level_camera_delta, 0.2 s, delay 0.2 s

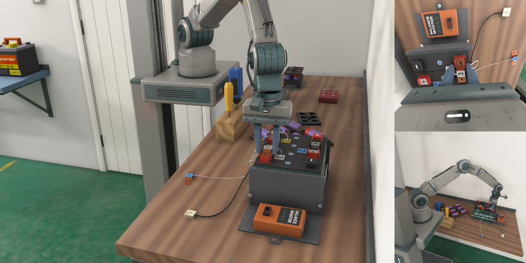R 149 433 868, 0 100 -1, -93 0 36, 30. Base. Camera 583, -2 40 92, 100 6 0

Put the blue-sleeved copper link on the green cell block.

R499485500 B500500500
